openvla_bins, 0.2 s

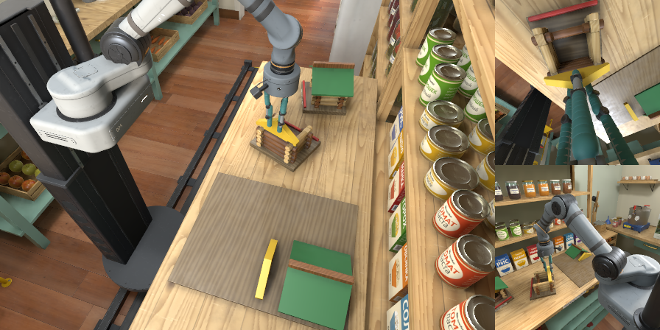R 93 -132 978, 0 64 77, 98 14 -12, 30. Base. Camera 814, -1 -65 -76

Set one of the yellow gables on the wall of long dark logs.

128 128 129 128 128 128 44 128 128 128
